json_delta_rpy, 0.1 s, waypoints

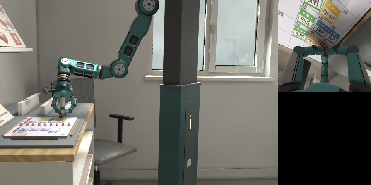R 332 325 898, 0 0 -100, 63 -77 0, 3, tips 0 -8 136, 11 6 134, -8 5 137. Base. Camera -799 1478 1205, 52 -84 -12, -85 -53 2

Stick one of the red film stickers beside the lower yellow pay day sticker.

{"arm": {"position": {"x": 1.1, "y": -1.6, "z": -4.2}, "grip": 0.00, "thumb": {"thumb_x": 0.0, "thumb_y": 3.1, "thumb_z": -1.7}, "index": {"index_x": -0.1, "index_y": 0.2, "index_z": 0.2}, "middle": {"middle_x": 4.5, "middle_y": -2.7, "middle_z": -3.5}}}
